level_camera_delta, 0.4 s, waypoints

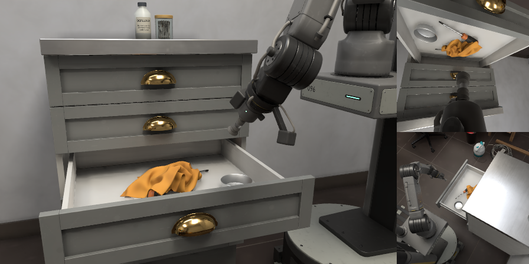R 72 181 664, -42 74 53, -67 13 -73, 40. Camera 409, 0 27 96, 100 0 0

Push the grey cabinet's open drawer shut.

R534585462516503507500
